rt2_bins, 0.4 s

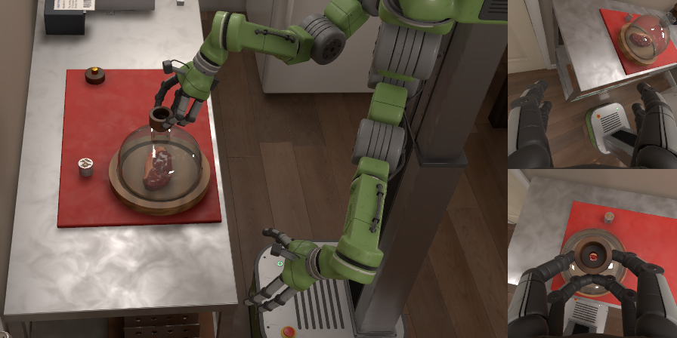R 514 34 214, 48 14 -87, 27 -96 0, 46, tips 18 -29 146, 18 33 146, -18 5 139, -18 -5 139. L 324 426 169, 52 -44 -73, -30 -90 33, 126, tips 18 74 147, 18 -74 147, -18 -74 147, -18 74 147. Base. Camera 545 1321 1414, -13 -68 -72, -99 8 10

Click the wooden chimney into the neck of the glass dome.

0 130 129 124 128 128 128 191 128 128 128 128 128 128 128 128 128 128 128 128 128 128 128 128 128 128 0 128 128 128 128 128 128 128 128 128 128 128 128 128 128 128
